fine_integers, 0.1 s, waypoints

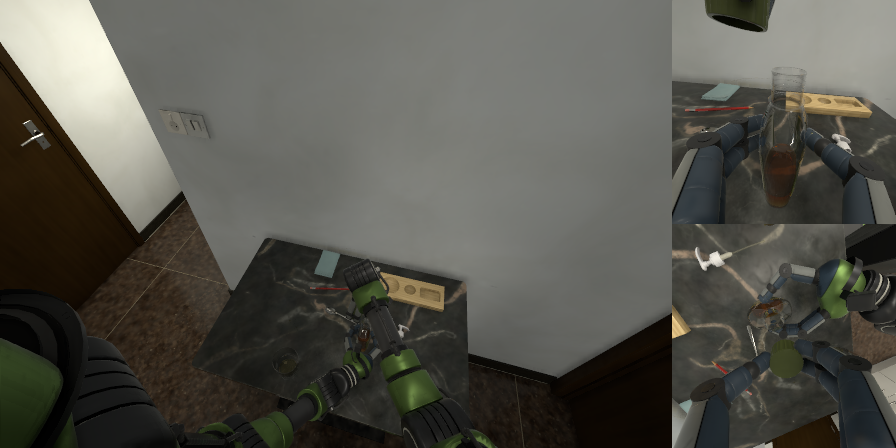R 545 75 208, -17 9 -98, -96 22 19, 24, tips 0 -20 144, 12 19 146, -12 22 146. L 535 43 98, 97 0 -23, 0 -100 -1, 36, tips 0 27 144, 12 -27 147, -12 -27 147. Base. Camera 111 23 1054, 66 19 -72, 27 -96 0
54550,7502,20847,18905,-23931,-2719,2353,0,-2034,14405,1152,1905,14638,-1151,2151,14610,53543,4335,9757,-24615,120,-19486,3647,0,2684,14428,1151,-2685,14656,-1152,-2660,14652,0,0,0

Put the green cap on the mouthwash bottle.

54236,4921,22247,23564,-20081,-854,929,0,943,12920,1152,-765,13447,-1151,-624,13430,53514,4492,9551,-24541,185,-19412,2209,0,-517,13030,1151,111,13577,-1152,112,13575,-1,-1,0
